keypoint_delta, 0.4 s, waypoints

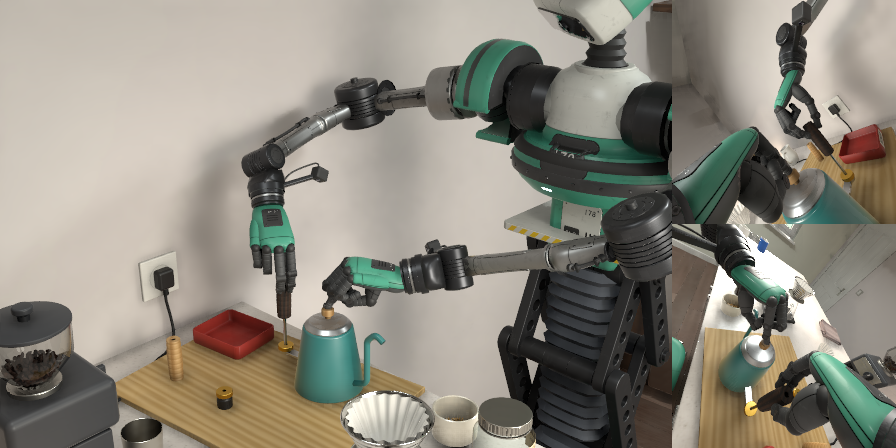R -103 629 1322, 0 100 0, 20 0 -98, 18, tips 15 29 124, 24 63 126, 6 63 125, -10 43 56, -22 42 51. L -16 639 1251, -65 76 4, 76 65 -5, 0, tips 21 -44 80, 17 -50 125, 6 -44 75, -10 -40 66, -22 -39 60. Base. Camera 811, 0 37 93, 100 1 0

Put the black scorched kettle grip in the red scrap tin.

R497441505493499489484500518t502514496i499494498m501493498r500500500l501499501 L499507499502500500502500500t500499500i500503498m500500501r500500501l500500500 B500500500
